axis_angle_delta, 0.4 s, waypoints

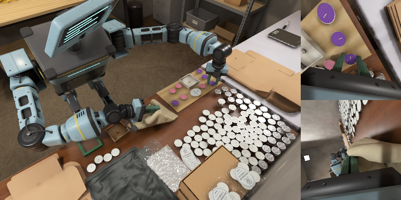R 569 176 106, 29 92 -25, -8 -24 -97, 3. L 559 597 25, -1 0 -100, 73 68 0, 36. Base. Camera 988 -159 789, -53 38 -76, 60 80 -2

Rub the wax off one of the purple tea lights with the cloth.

right position: 0.0 0.0 0.0; rotation: -0.91 0.08 -0.41 0.1; gripper: 0.4
left position: 0.3 -1.8 3.8; rotation: -0.20 -0.11 -0.97 4.2; gripper: 3.1
